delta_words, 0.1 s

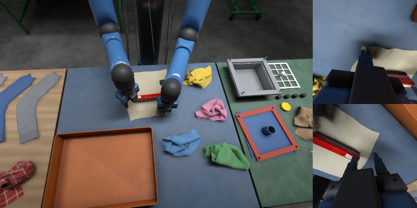R -93 633 277, 0 100 0, -65 0 -76, 50. L 83 691 260, 0 100 0, -100 0 -7, 2. Base. Camera 704, 5 92 39, 100 -6 0

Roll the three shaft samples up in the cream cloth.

R right 2 up 1 away 6 ccw 10 L down 1 tipaway 0 close 2 B500500500
